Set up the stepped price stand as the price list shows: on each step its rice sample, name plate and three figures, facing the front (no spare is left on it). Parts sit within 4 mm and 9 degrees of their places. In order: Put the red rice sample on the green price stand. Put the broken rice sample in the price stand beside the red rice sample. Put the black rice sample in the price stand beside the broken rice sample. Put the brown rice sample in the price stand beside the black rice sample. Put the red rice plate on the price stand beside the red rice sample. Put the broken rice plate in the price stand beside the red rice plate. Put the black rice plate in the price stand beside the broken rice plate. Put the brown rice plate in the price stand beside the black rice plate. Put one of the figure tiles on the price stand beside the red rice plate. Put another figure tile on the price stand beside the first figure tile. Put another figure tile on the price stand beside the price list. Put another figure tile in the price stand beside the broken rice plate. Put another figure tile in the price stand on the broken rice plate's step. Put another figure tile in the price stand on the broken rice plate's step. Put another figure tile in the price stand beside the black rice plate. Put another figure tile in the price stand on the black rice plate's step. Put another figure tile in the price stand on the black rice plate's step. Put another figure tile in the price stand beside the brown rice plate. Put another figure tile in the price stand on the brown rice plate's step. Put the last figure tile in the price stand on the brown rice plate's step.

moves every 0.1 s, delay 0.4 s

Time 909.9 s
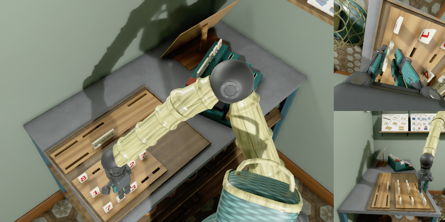C553 R453814393501600500432501573022e543673398

hold
R500505498
R500512498501500500500
R500519498e480518516
R500522498e479520518
R500520498e481520517
R500514498e485518516
R500507498e490515517
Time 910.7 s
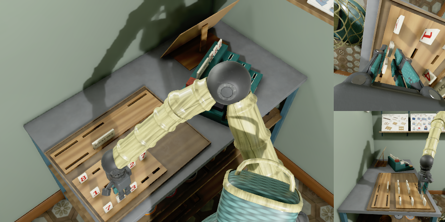C553 R453819392501600501432500573022e540674398

hold
hold
R501500499500500500478
hold
R500500499
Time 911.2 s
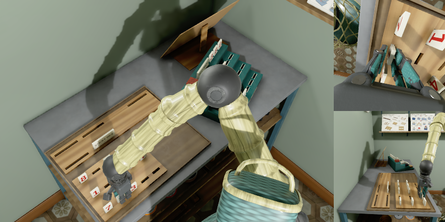C553 R452825392501600501432500573022e536677398

hold
hold
hold
hold
hold
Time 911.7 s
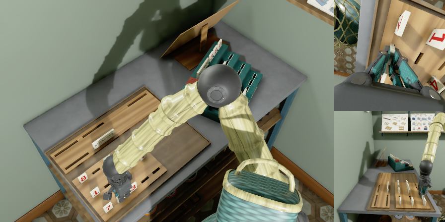C553 R453825392501600501432500573008e536677398

R500494499
R501486499
R502475501
R505468505e519501520
R510468513e525502526
R517473522500499500500e527505530
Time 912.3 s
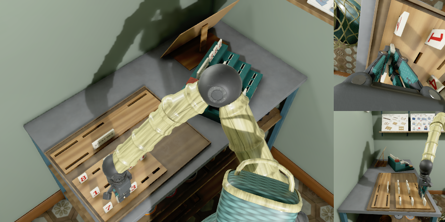C553 R453822392501600501432500573008e538675398

R523480532500498500500e530508535
R528486539500498500500e530511537
R531490542500498500500e530513537
R531491542501497500500e530514536
R531491542501497499500e529515534
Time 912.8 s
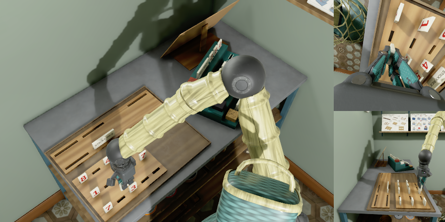C553 R460807402500600501431500572008e556671403

R531490542501498499500e528516532
R531490543501498500500e528517530
R531490543501498500500e527518529
R531490543501497499500e525520528
R531490543e523520526
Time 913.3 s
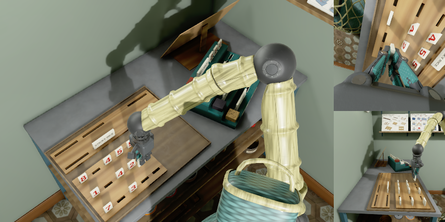C553 R476801426500600500428500569008e578673415

R531491543500498499500e521520525
R531490543500497500500e520520524
R531490543501497500500e518521523
R531490543e515521522
R530490543501498499500e512521521
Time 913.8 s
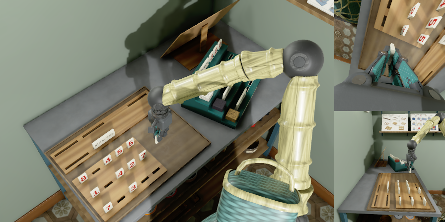C553 R493796450500600500425500566008e600678423

R531490543501497499500e510521521
R531490543e508521520
R531489544501498500500e505520520
R531489544501498500500e503520520
R531489544501497499500e500520520
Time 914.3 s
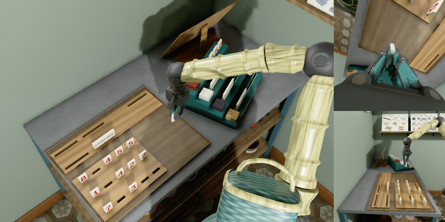C553 R510790473500600500422500562008e618685428

R531492544e497520521
R531494544501498499500e494520521
R532496544501498500500e492521522
R532498543501497500500e490521523
R532500544e487521524
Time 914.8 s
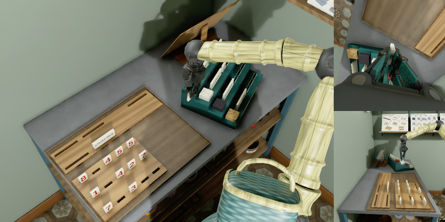C553 R527785497500600500419500559008e630693432

R531501544501498499500e484522525
R531502543501497499500e482522525
R532502543e480522526
R532503544501498500500e477523527
R531504544501497500500e474523527
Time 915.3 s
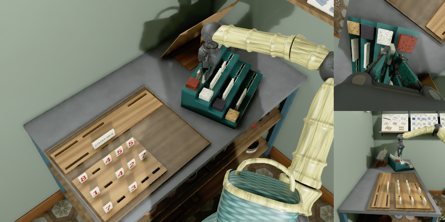C553 R544784522499600500417500555008e636702437

R530504542e472524527
R529503539501498499500e470524527
R526503535501498499500e468524527
R522506532502498499500
R518512524
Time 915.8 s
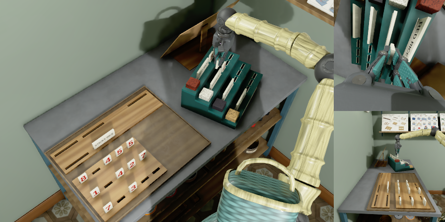C553 R559786544499600499414500551008e636709442

R512517516
R507518508501500500500
R503517503
R502512500
R501508498
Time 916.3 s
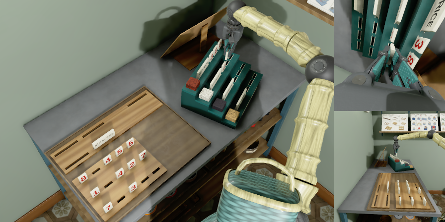C553 R572792561500600500413500549008e632718450

hold
R500500498
hold
hold
R501499498
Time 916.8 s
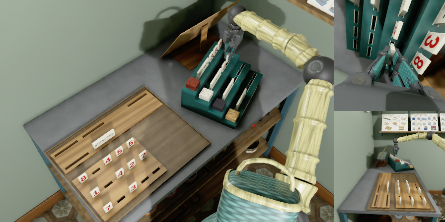C553 R573799563500600500413499549008e632721451

hold
hold
R501498497
hold
hold
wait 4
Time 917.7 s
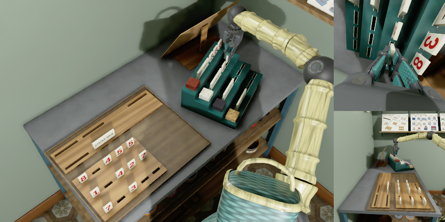C553 R573798562499600500413499549008e632720451

R501501499500500499500
R501504499500500498500
R501505499500500498500
R501505499e476516516
R501503498e477516516
R501503498e477515515
R501503498
R501504498
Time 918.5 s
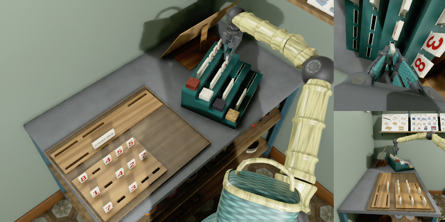C553 R573800563502600500412501548008e631721452

R501505498
R501505498
R501504498
R501503498
hold
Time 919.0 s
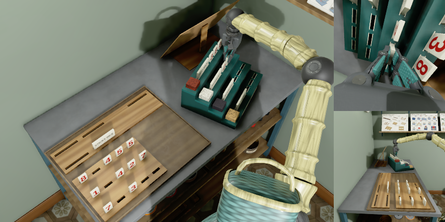C553 R573803563501600500412501548008e632722452

R501500499
hold
hold
R501500498500500500514
hold
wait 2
